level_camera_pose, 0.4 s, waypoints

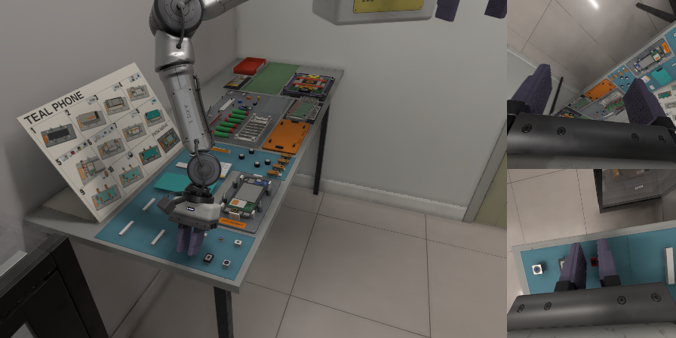R -142 575 545, -20 82 -54, -94 0 35, 18. L 383 122 674, 0 100 0, -97 0 -24, 94. Base. Camera 1413, 0 56 83, 100 0 0
R465644386480582446406500535018 L596531419500600500403500476094 B500500500

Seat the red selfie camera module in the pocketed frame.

R465645386
